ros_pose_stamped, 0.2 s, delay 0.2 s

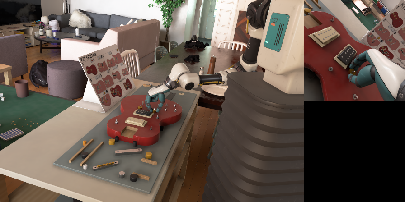R 341 -375 66, -1 0 -100, 95 -32 -1, 15, tips 16 31 124, 24 60 125, 6 62 125, -10 40 64, -21 39 58. Base. Camera 611 739 604, -20 -90 -40, -98 18 9
pose: {position: {x: 0.3414, y: -0.3750, z: 0.0655}, orientation: {x: -0.812, y: -0.584, z: 0.003, w: 0.001}}
gripper: {position: 0.0148}
thumb: {thumb_x: 0.0156, thumb_y: 0.0312, thumb_z: 0.1240}
index: {index_x: 0.0238, index_y: 0.0600, index_z: 0.1250}
middle: {middle_x: 0.0065, middle_y: 0.0618, middle_z: 0.1254}
ring: {ring_x: -0.0097, ring_y: 0.0403, ring_z: 0.0643}
little: {little_x: -0.0211, little_y: 0.0393, little_z: 0.0577}
base: {forward: 0.0000, left: 0.0000, turn_left: 0.000}

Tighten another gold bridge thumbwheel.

pose: {position: {x: 0.3412, y: -0.3750, z: 0.0646}, orientation: {x: -0.878, y: -0.479, z: 0.001, w: 0.002}}
gripper: {position: 0.0000}
thumb: {thumb_x: 0.0162, thumb_y: 0.0435, thumb_z: 0.1206}
index: {index_x: 0.0231, index_y: 0.0549, index_z: 0.1238}
middle: {middle_x: 0.0055, middle_y: 0.0548, middle_z: 0.1224}
ring: {ring_x: -0.0096, ring_y: 0.0402, ring_z: 0.0604}
little: {little_x: -0.0201, little_y: 0.0393, little_z: 0.0547}
